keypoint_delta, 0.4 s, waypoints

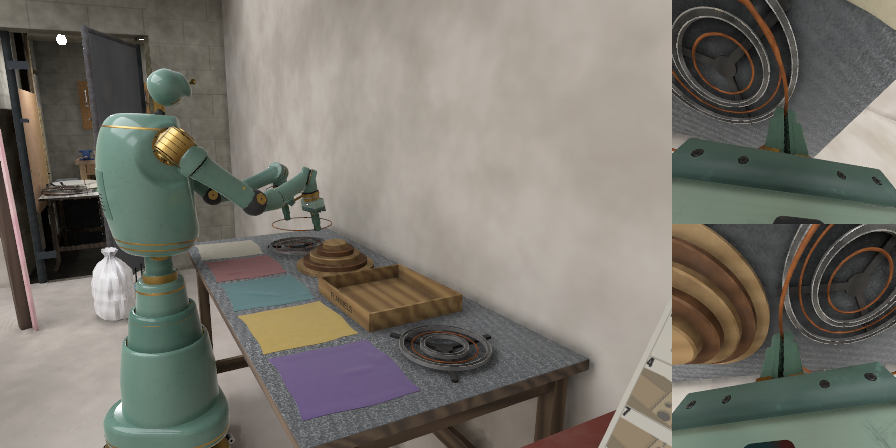R -80 425 1842, 17 98 10, -54 1 84, 3. L -223 424 2050, 15 98 10, -56 0 83, 3. Base. Camera 540, 0 22 98, 100 1 0

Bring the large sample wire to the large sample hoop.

R490537505497499503501499496 L490537505502501496497501504 B500500500
